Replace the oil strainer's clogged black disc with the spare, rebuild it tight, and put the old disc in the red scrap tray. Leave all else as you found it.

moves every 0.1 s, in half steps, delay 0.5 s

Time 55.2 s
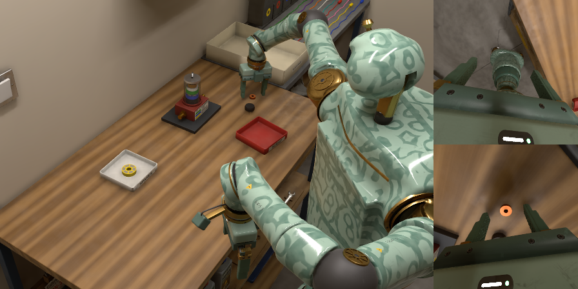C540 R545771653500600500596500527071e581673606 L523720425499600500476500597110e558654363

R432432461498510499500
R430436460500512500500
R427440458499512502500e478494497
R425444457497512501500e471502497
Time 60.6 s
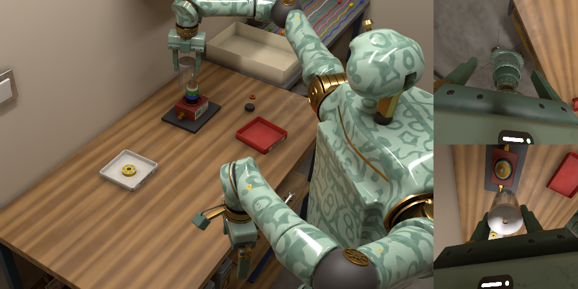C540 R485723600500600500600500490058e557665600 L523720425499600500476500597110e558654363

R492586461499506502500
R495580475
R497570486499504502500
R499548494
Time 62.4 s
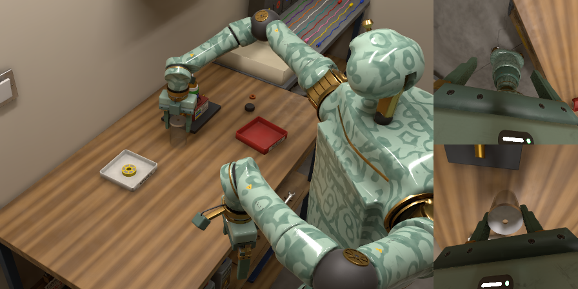C540 R481761580500600500598500482058e543672594 L523720425499600500476500597110e558654363

hold
hold
R503498499
hold
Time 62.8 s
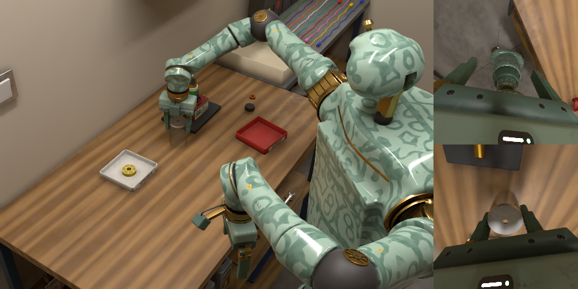C540 R481762580500600500598500482058e543672594 L523720424499600500476500597110e558654363

hold
R501498498500500500513
hold
hold
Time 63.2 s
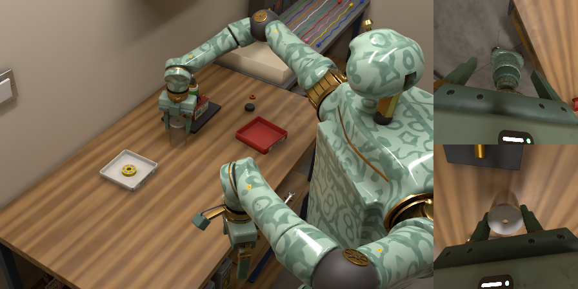C540 R480762580500600500598500482058e543673594 L523720425499600500476500597110e558654363

hold
hold
hold
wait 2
R500484500
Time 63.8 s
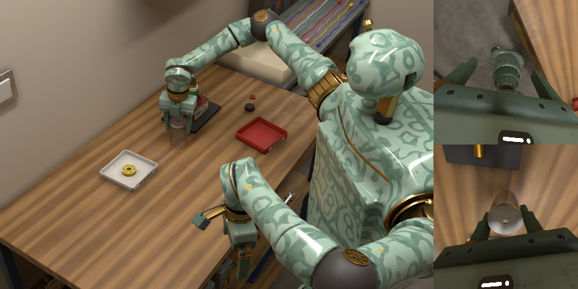C540 R481762580500600500598500482071e543672594 L523720425499600500476500597110e558654363

R500468500
R503458499
R503452502500504500500
R505442518500526500500
R508434534498548499500
R512434549498560499500
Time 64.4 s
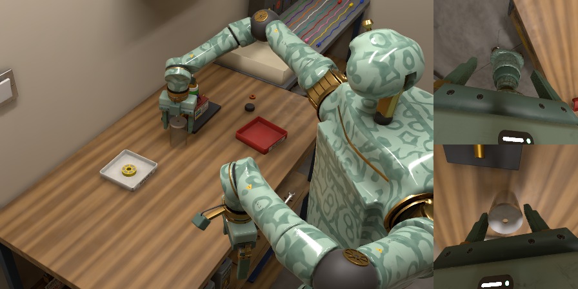C540 R480759580500600500598500482071e544672595 L523720425499600500476500597110e558654363

R516438562499564497500
R517444572501566498500
R517452574501566498500e530514513
R520460578499566497500e523506508
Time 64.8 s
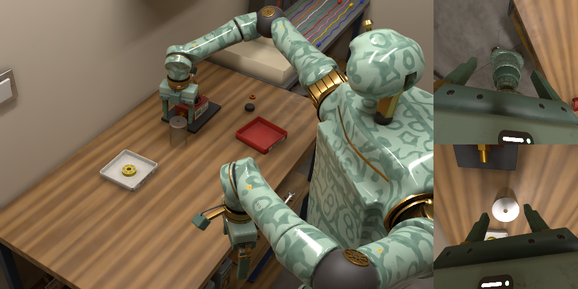C540 R481746584499600500593500464071e550670598 L523720424499600500476500597110e558654363

R521468584499566497500e514494505
R521486587501566498500
R519510583501566498500
R513544562501564498500
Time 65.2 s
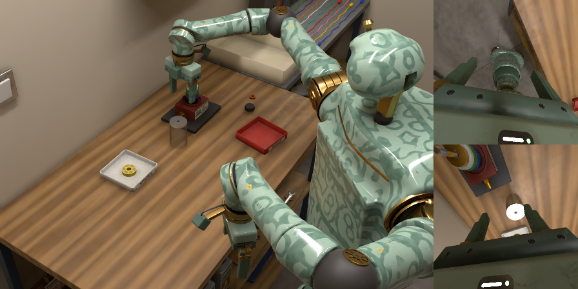C540 R485734598499600500565500424071e557673601 L523720425499600500476500597110e558654363

R509570537502560497500
R505568518501538498500
R503552507
R502526501502502501500
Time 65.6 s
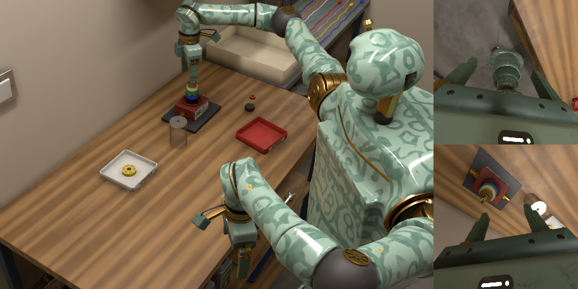C540 R488730614499600499527499404071e560674602 L523720424499600500476500597110e558654363

R501508498
hold
hold
R498500503500500500480
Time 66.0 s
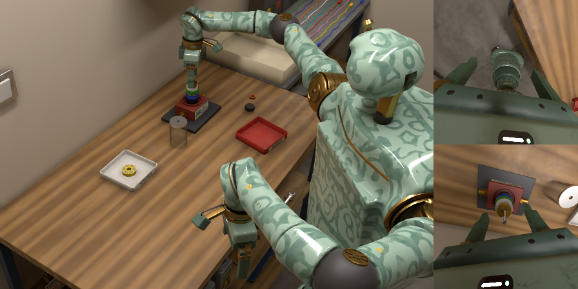C540 R490744622500600499492499400071e559680603 L523720425499600500476500597110e558654363

R497500505
hold
hold
hold
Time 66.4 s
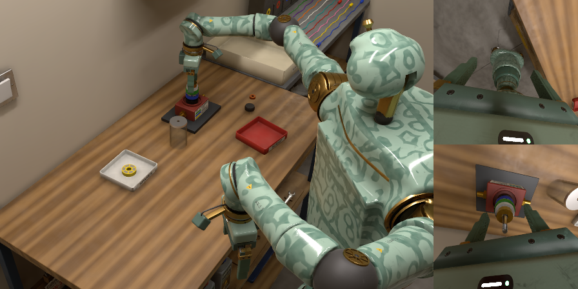C540 R490745622500600500491500400071e559680603 L523720425499600500476500597110e558654363

hold
hold
R500498500500482500467
R500498500500462500500
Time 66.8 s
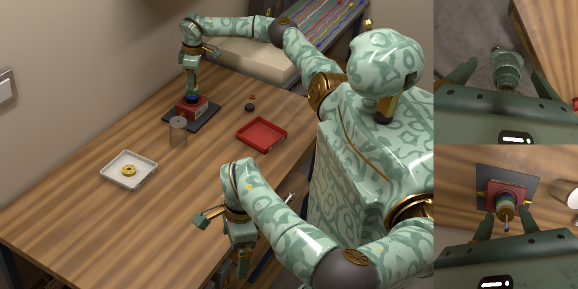C540 R489746622500600500491500400051e559682603 L523720425499600500476500597110e558654363

R500498500502434501500
R500500500502406501500
R500500500502394501500
R501500503501392503500
R501500503501392503500
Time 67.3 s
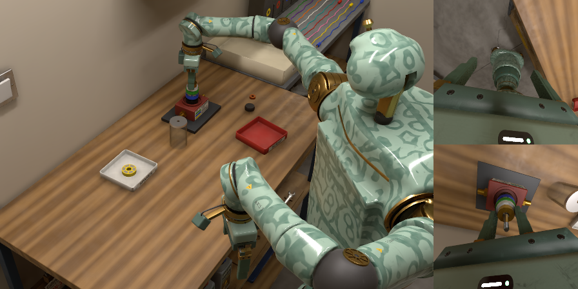C540 R489745622500600500512500401029e558683602 L523720424499600500476500597110e558654363

R499500504501392503500
R498500503501392503500
R498500503502392504500
R498500503502394504500
